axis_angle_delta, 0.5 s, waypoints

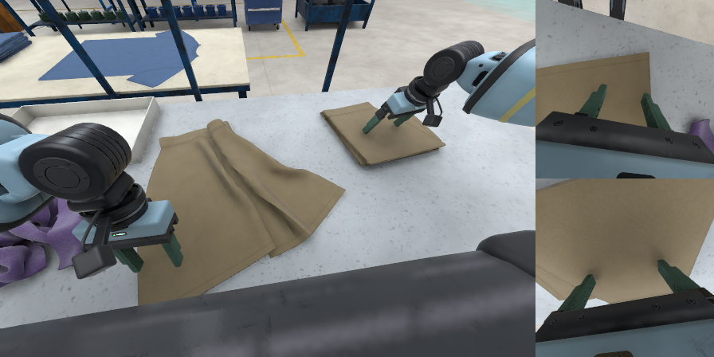R 612 -437 44, 27 5 -96, -17 99 0, 109. L 297 180 61, -35 1 -94, 1 100 0, 61. Base. Head -8 55. Camera 206 -9 412, 57 -8 -82, -14 -99 0

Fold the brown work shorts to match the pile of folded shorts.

right position: -2.7 -5.0 -0.8; rotation: 0.03 0.36 -0.93 3.2; gripper: 11.0
left position: 0.0 -0.1 0.0; rotation: 0.85 -0.51 -0.09 0.1
base: 0.0 0.0 0.0
